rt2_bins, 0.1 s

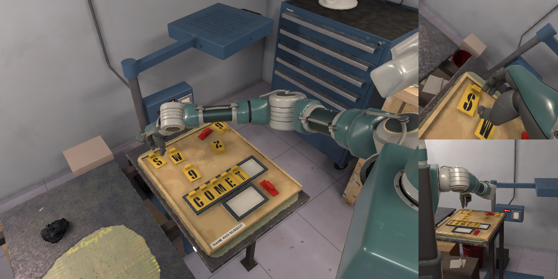R 713 -205 74, 0 0 -100, 94 -33 0, 29, tips 15 25 124, 24 69 126, 6 69 125, -10 40 66, -21 39 60. Camera 172 328 808, 38 -62 -69, -87 -50 -4

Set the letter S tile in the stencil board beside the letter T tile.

0 134 130 125 128 129 129 178 128 128 128 128 128 128 128 128 128 128 128 128 128 128 128
